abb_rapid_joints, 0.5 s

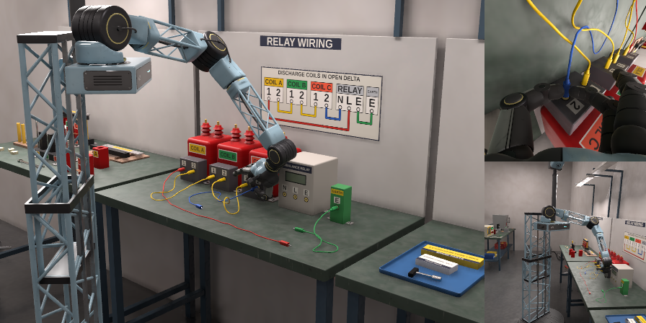R joints -55 97 -40 83 -66 -83 3, 540 440 61, -34 64 -69, -54 47 70, 7, tips 0 -14 159, 30 94 176, 0 16 160, -30 94 177. Torso joints 925. Base. Camera 459 -1898 763, 1 97 -24, 100 -1 0
MoveAbsJ [-55.1,97.5,-40.2,83.0,-65.8,-82.7,3.3], vmax, fine, tool0;
g_MoveTo 6.7;
Set_thumb [0.0,-13.8,158.8];
Set_index [30.3,94.1,176.4];
Set_middle [0.0,16.2,160.4];
Set_ring [-30.3,93.9,176.6];
Set_torso [925.3];
Set_base [0.0,0.0,0.0];

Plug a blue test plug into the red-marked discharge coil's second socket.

MoveAbsJ [-55.6,96.3,-36.5,90.7,-57.8,-82.0,-4.6], vmax, fine, tool0;
g_MoveTo 16.9;
Set_thumb [0.0,-20.4,158.8];
Set_index [30.3,111.1,167.4];
Set_middle [0.0,18.8,160.5];
Set_ring [-30.3,112.9,165.6];
Set_base [-0.1,0.0,0.0];
